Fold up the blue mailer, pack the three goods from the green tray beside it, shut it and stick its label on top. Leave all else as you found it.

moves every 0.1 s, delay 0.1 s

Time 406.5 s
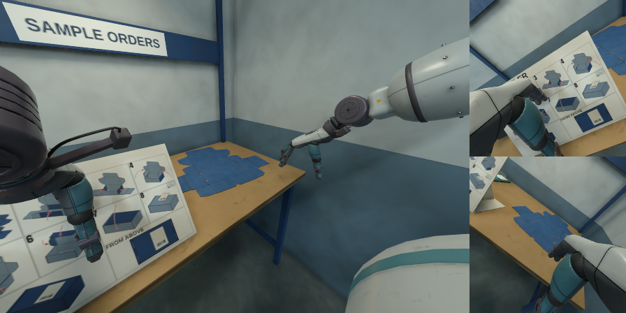C524 R564571384500600501426500568119t521486652i530630654m506630655e642469284 L429560305500600500574500433119t522514652i530370654m506370654e368514205 E453525

hold
R500498500e496493500 L500498500e499505502
R500493500e487478500 L500492500e498513505
R500486500e482465500 L500485500e499515507
R500479499e481460500 L500479500e500511508
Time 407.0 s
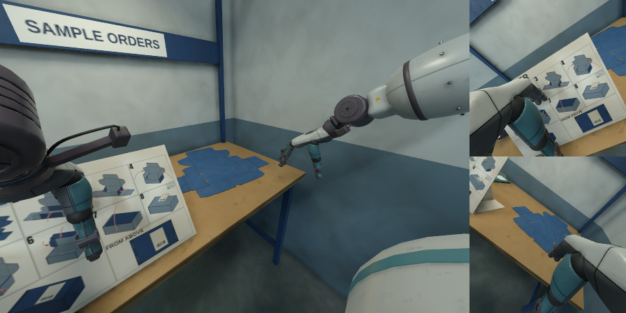C524 R563571384500600501426500568119t521486652i530630654m506630655e637464284 L429560305500600500574500433119t522514652i530370654m506370654e367520207 E453525

R500474500e482459499 L500475499e502507508
R501475500500500501500e485463499 L501475499500500501500e502502506
R501478500e489468500 L500477500e503498505
R500479500e492471501 L500479501e503495504
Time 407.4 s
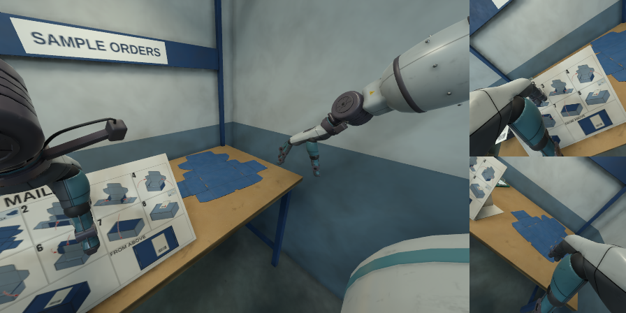C524 R562569386500600501426499568119t521486652i530630654m506630655e629457285 L427558306500600500574500433119t522514652i530370654m506370654e366530211 E453525

R500479500e492472501 L500479501e503494503
R500480500e493473501 L500480500e503493502
R500479500e493473501 L500480500e503493502
R500477500e492471500 L500478500e503492503
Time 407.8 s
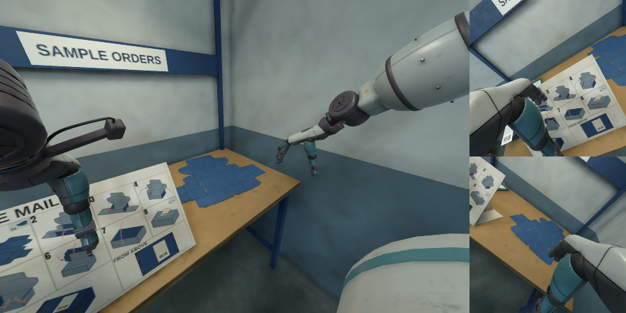C524 R560569387499600501426499568119t521486652i530630654m506630655e625454287 L426558308500600500574500433119t522514652i530370654m506370654e366536213 E453525

R500477501e492471500 L500477500e504492503
R500479501e493473501 L500479500e504492503
R500480500e493473501 L500480500e504493503
R500480500e493473501 L500480500e504494503
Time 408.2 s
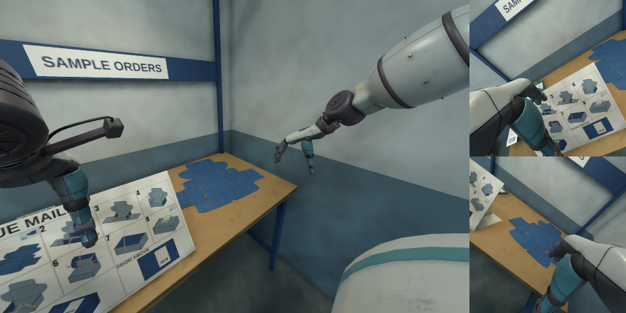C524 R558569388500600501426499568119t521486652i530630654m506630655e620452289 L424558309500600500574500433119t522514652i530370654m506370654e366541216 E453525

R500479500e495474501 L500479501e505497504
R500482500e497476503 L500482500e506499505
R500487500e499480505 L500488501e506503503
Re499489505 L500497500e504507502
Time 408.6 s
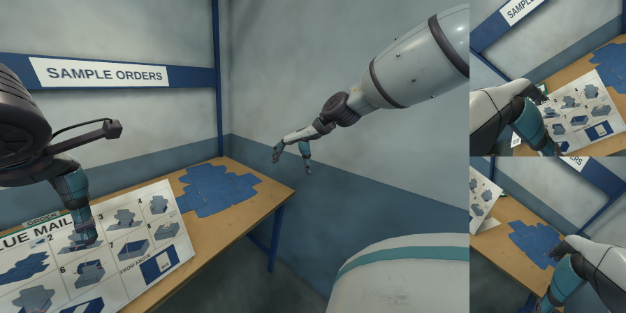C524 R556571390500600501426499568119t521486652i530630654m506630655e617452292 L422560311500600500574500433119t522514652i530370654m506370654e366550220 E453525

R500500500500500499500
L500502500500500499500
hold
L500499500500500500500
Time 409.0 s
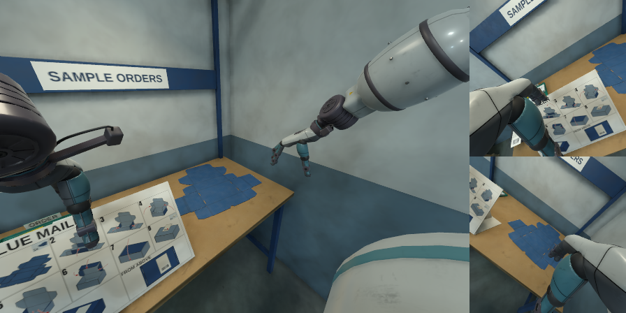C524 R556572390500600501426500568119t521486652i530630654m506630655e615451293 L422562311501600500574499433119t522514652i530370654m506370654e366553220 E453525

hold
E513504
E540512
L500499500 E575523
